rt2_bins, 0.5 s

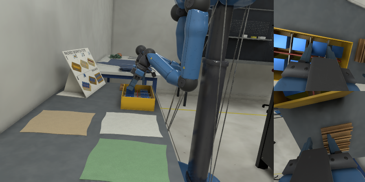R 307 -243 862, 0 0 -100, 100 1 0, 53. L 356 -19 879, 42 0 -91, 1 -100 0, 48. Base. Camera 347 1302 1193, -2 -97 -25, -100 0 7

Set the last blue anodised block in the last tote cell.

0 128 128 128 128 128 128 112 128 128 118 128 128 128 152 128 128 128
